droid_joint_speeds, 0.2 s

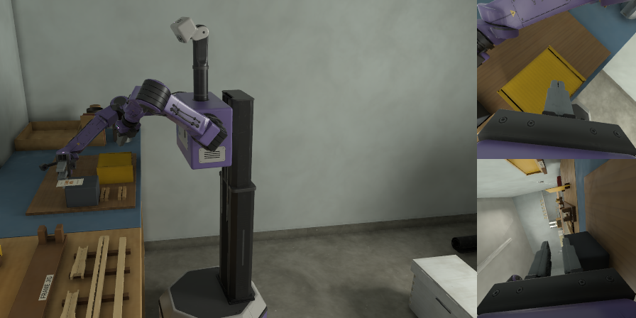R joints 91 16 56 62 60 -60 159, 615 76 102, 8 100 0, -1 0 -100, 24. L joints 131 24 69 126 81 46 35, 380 -82 162, 30 -50 -81, -86 -52 0, 0. Torso joints 713. Base. Camera 456 1765 741, -29 -89 -34, -95 30 2

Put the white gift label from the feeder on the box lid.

[-0.08, -0.19, 0.03, -0.17, 0.02, 0.05, -0.02, 0.74, 0.00, 0.00, 0.00, 0.01, 0.00, 0.00, 0.01, 0.95, 0.000, 0.000, 0.000, 0.00]
